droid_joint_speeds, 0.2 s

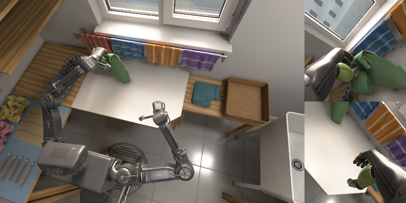R joints 104 74 -78 115 90 -76 24, 449 -292 936, 1 1 -100, 94 34 1, 50, tips 15 14 124, 21 79 125, 4 79 125, -12 80 122, -27 82 109. L joints 123 13 -98 55 72 -73 43, 676 105 1108, 32 18 -93, -95 0 -32, 0, tips 22 -47 119, 21 -66 124, 4 -49 126, -12 -47 122, -28 -86 110. Torso joints 231. Base. Camera 139 -409 1887, 36 16 -92, 25 -97 -7

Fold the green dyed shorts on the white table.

[0.01, 0.00, 0.00, 0.00, 0.01, -0.01, 0.00, 0.48, 0.000, 0.000, 0.000, 0.000, 0.000, 0.000, 0.000, 0.000, 0.000, 0.000, 0.000, 0.000, 0.000, 0.000, 0.000, 0.05, 0.26, -0.22, 0.66, -0.06, 0.06, 0.47, 1.00, 0.000, 0.000, 0.000, 0.000, 0.000, 0.000, 0.000, 0.000, 0.000, 0.000, 0.000, 0.000, 0.000, 0.000, 0.000, -0.003, 0.000, 0.000, 0.00]
